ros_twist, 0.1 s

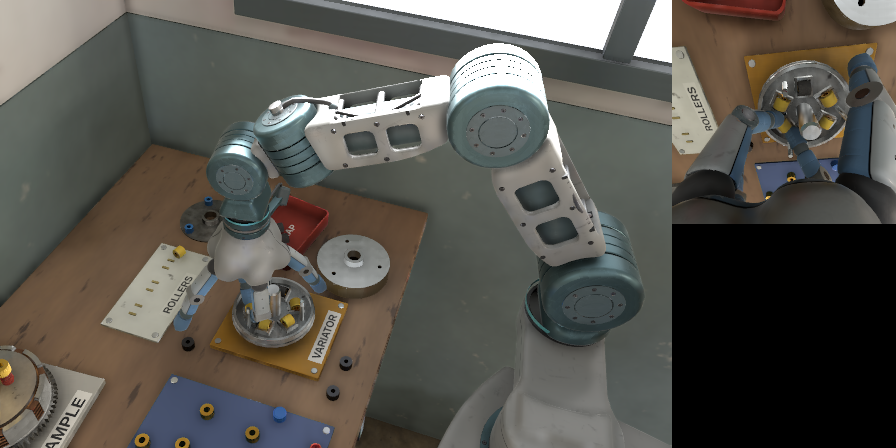R 497 4 54, 0 0 -100, -80 60 0, 10, tips 0 -13 158, 103 0 153, 0 16 157, -102 0 154. Camera 130 449 764, 34 -64 -69, -86 -52 5

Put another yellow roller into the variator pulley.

twist: {linear: {x: 0.003, y: 0.003, z: 0.005}, angular: {x: 0.00, y: 0.00, z: 0.00}}
gripper: {position: 0.010}
thumb: {thumb_x: 0.000, thumb_y: -0.025, thumb_z: 0.010}
index: {index_x: 0.000, index_y: 0.000, index_z: 0.000}
middle: {middle_x: 0.000, middle_y: 0.031, middle_z: 0.010}
ring: {ring_x: 0.000, ring_y: 0.000, ring_z: 0.000}
